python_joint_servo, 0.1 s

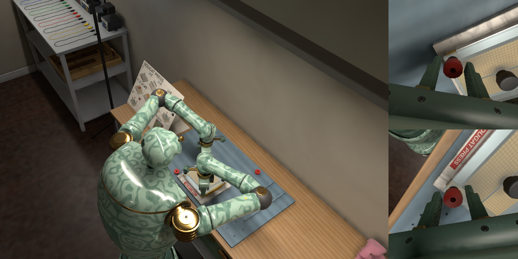R joints 100 20 -94 127 121 -104 -3, 322 -36 955, 0 0 -100, 60 80 0, 39. L joints 110 31 -106 110 122 -91 67, 448 109 953, 1 0 -100, -61 -80 0, 39. Torso joints 299. Base. Camera -317 -775 2354, 43 55 -71, 80 -59 2
right.servo_j([1.744, 0.347, -1.644, 2.214, 2.116, -1.814, -0.059])
right.gripper.move(0.039)
left.servo_j([1.917, 0.535, -1.857, 1.912, 2.133, -1.592, 1.165])
left.gripper.move(0.039)
torso.move(0.299)
base.move(0.000, 0.000, 0.000)

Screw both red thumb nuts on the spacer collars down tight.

right.servo_j([1.676, 0.348, -1.585, 2.220, 2.123, -1.910, -0.522])
left.servo_j([1.993, 0.511, -1.946, 1.911, 2.147, -1.505, 1.639])
